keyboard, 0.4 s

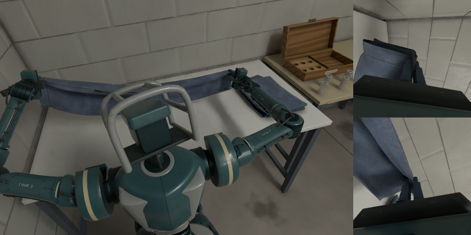R 261 666 1091, -33 11 94, 17 -97 17, 8. L -647 477 818, -32 29 90, 11 -94 34, 7. Base. Camera 1673, -5 67 74, 100 7 0

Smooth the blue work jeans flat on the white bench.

R> d7 r15 s31 k3 l2 x2 L> f7 s22 k2 l2 x2
